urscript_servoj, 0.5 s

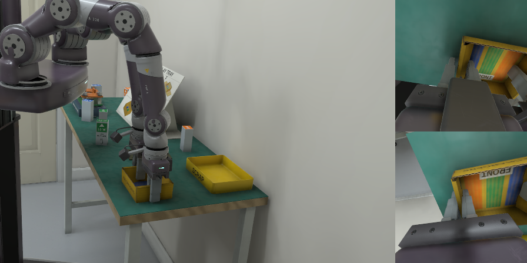R joints 6 49 32 86 -1 11 -32, 438 -227 815, 2 0 -100, -46 89 -1, 10. L joints -43 74 -11 97 0 22 70, 373 -106 827, -2 2 -100, 45 -89 -3, 28. Torso joints 782. Base. Camera 539 -1290 1367, 0 95 -31, 99 3 10
servoj([0.0975, 0.8624, 0.5665, 1.5031, -0.0116, 0.1836, -0.5663]) # right
rq_move(227) # right
servoj([-0.7531, 1.2847, -0.1943, 1.6968, 0.0030, 0.3841, 1.2201]) # left
rq_move(178) # left
set_torso([0.782])
set_base([0.000, 0.000, 0.0000])

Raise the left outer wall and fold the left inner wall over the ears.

servoj([0.0967, 0.8736, 0.5663, 1.4947, -0.0119, 0.1828, -0.5645]) # right
rq_move(233) # right
servoj([-0.7588, 1.2907, -0.1963, 1.6851, -0.0333, 0.4068, 1.2615]) # left
rq_move(210) # left
set_base([0.000, 0.000, 0.0001])
